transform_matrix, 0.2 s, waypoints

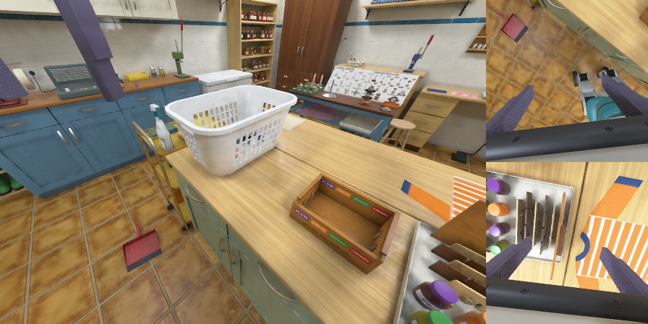R 406 -675 273, 0 0 -100, 75 -66 0, 128. L 361 253 463, 0 0 -100, 0 -100 0, 128. Base. Head 4 39. Camera 156 5 519, 78 5 -62, 6 -100 0
right matrix: 0.663 0.749 -0.002 0.406 0.749 -0.663 0.003 -0.675 0.001 -0.004 -1.000 0.273; gripper: 0.128
left matrix: 1.000 0.001 0.000 0.361 0.001 -1.000 0.000 0.253 0.000 0.000 -1.000 0.463; gripper: 0.128
base: 0.000 0.000 0.000
head: 0.061 0.672

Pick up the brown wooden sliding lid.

right matrix: 0.663 0.749 -0.002 0.397 0.749 -0.663 0.003 -0.676 0.001 -0.004 -1.000 0.254; gripper: 0.088
left gripper: 0.088
